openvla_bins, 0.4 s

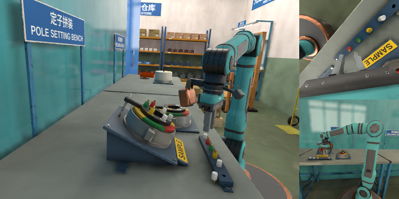R 205 95 692, -6 97 24, -58 16 -80, 30. Base. Camera 321, 6 -97 -23

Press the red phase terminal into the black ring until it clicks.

130 130 127 128 129 128 69 128 128 128
